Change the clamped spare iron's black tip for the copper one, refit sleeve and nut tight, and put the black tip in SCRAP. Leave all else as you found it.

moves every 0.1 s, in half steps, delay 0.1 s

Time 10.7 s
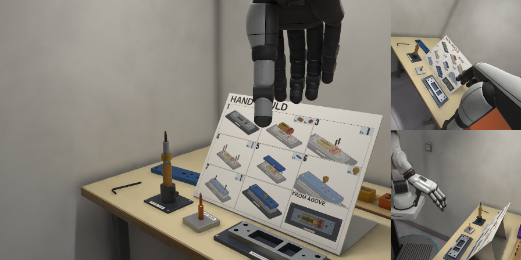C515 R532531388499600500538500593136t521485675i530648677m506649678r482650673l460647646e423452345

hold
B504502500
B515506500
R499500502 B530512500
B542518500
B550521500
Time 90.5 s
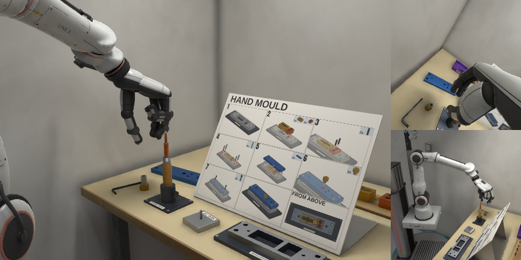C515 R469580511504600503573495568036t521538676i534595678m509595677r486557594l469556584e424487386

R480584525
R487572514502496501500
R493552506
R498534501
R499518498
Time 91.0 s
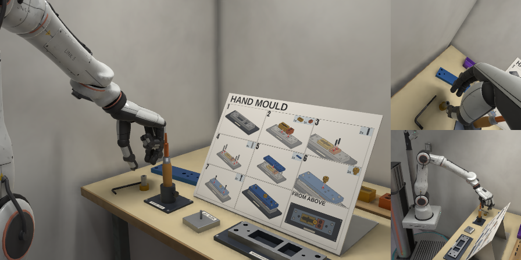C515 R465598516504600503571495570036t521538676i534595678m509595677r486557594l469556584e426488396

R501506498
hold
hold
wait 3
R501498498
R503498497
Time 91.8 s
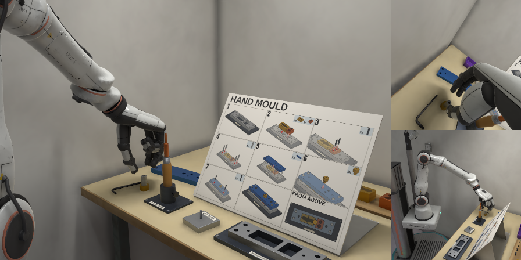C515 R465599515504600504571495570036t521538676i534595678m509595677r486557594l469556584e426488396

hold
hold
hold
R499506498t500504500i500496500m500496500
R498518499
R499534498t500504500i500496500
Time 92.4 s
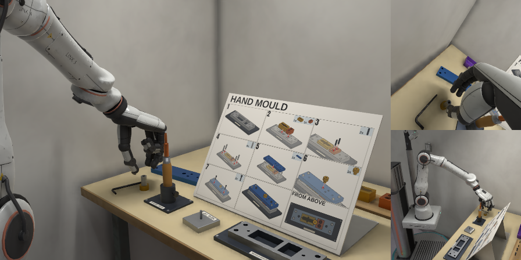C515 R465601515504600504571495570030t522541676i534592678m509592677r486557594l469556584e426488397

R499540498t500504500i500496500m500496500
R499534498i500496500
R499524498t500503500i500496500m500496500
R502510499t500503500i500495500m500496500
R502502499t500503500i500495500m500496500
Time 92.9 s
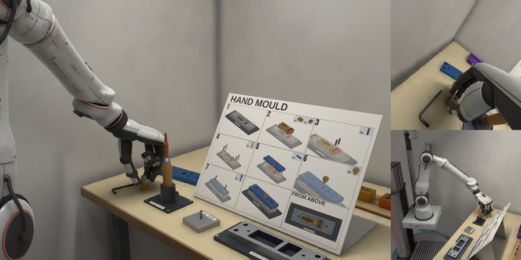C515 R465609515504600504571495570020t522545676i534586678m509587677r486557594l469556584e427489401

Rt500504500i500495500m500496500
R499498498t499504500i500495500m500496500
Rt499504500i500495500m500496500
Rt500504500i500495500m500496500
Rt500499500i500495500m500496500
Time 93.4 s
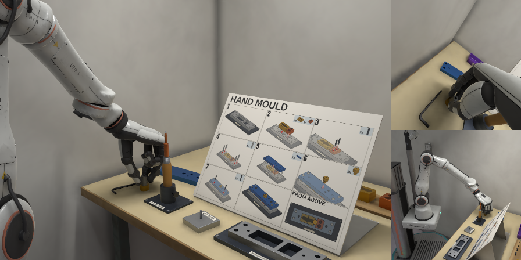C515 R465609515504600504571495570009t521550677i534579678m509581678r486557594l469556584e427489401

Rt500501500i500499500m500501500
Rt500506498i499498499m500499499r500500498l501500499
Rt501512497i499498498m500498498r500500496l501501496
Rt501509498r500500496
Rt501507498r500500496l501501496
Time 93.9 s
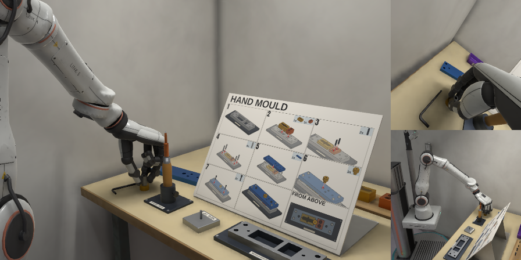C515 R465609515504600504571495570006t521552676i534578678m509581677r486557591l470557581e427489401

Ri499496499m500496499r500500496l501501497
Rr500500496l501501497
Rr500501496l500501497
Rt500507498r500501496l500500497
Rm500496498r499501496l500500497
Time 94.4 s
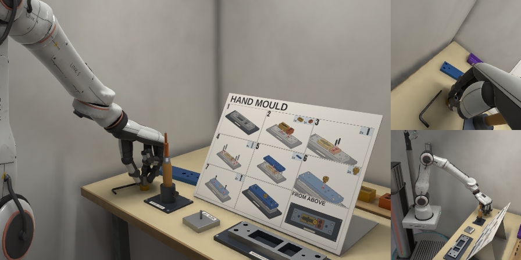C515 R465609515504600504571495570006t522552676i534578678m509581678r486558585l470558576e427489401

R501496498t500508498i499496499m500495498r499501496l500501497
R501488498l500501497
R499476498r500502498
R502456499r500502498
R506438498t500509497i499495498
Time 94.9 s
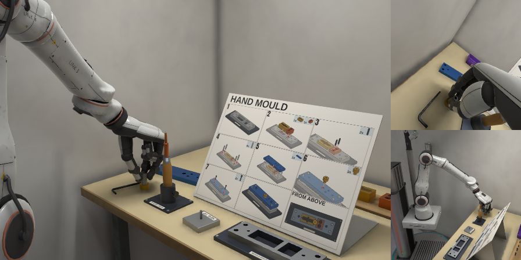C515 R466604515504600504571494570006t522552676i534578678m509580678r486560580l469559573e427488398

R513418496500502500500t500510497m499495498r499502499
R521404494500504500500
R531400491500504500500
R538402487498504501500
R543404481498504501500
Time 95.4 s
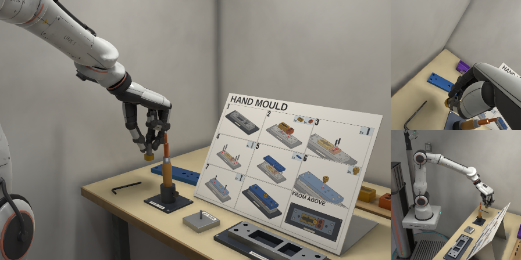C515 R472579514504600504573494568005t521552676i534577678m508580678r485561580l469559572e425487388

R545406475500504500500
R544408464
R540418451498504501500
R530430439
R520446432499504498500
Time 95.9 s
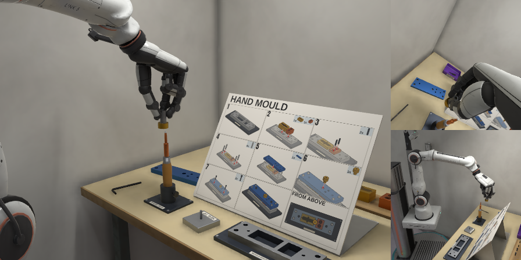C515 R483556503503600504575495566005t521552676i534577678m508580678r485561580l469559572e422487378

R509476437
R501506452
R500522473498502501500
R501520489
R499512498
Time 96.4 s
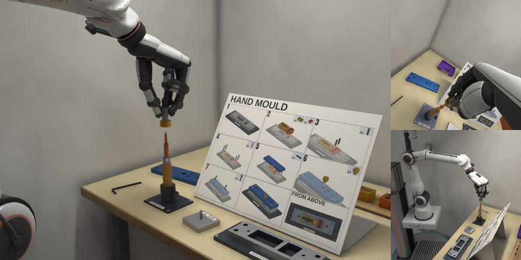C515 R484556492504600504577494564005t521552676i534577678m508580678r485561580l469559572e418488370

R500504500
hold
hold
hold
R500506500
R500514500
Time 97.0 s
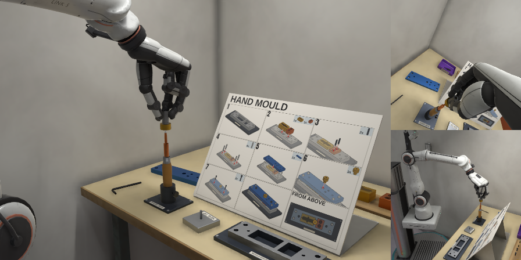C515 R484557492504600504577494564005t521552676i534577678m508580678r485561580l469559572e418488370

R501522502
R501528502
R500530500
R499530498
R499528498
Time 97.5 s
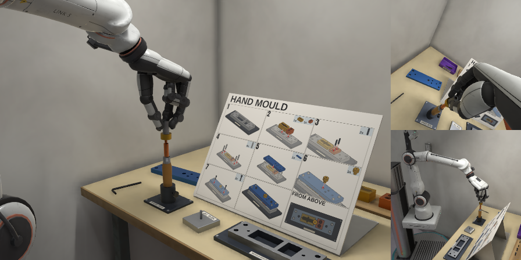C515 R484565493504600504577495564005t521552676i534577678m508580678r485561580l469559572e418488371

R500528500
R500528500
R500530500
R501530498
R501528498m500494497
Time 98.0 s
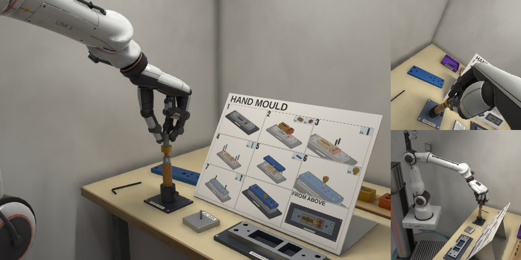C515 R484573493504600504577495564005t521552676i534577678m508580678r485561580l469559572e419488372

R500522500
R500518500
hold
hold
hold
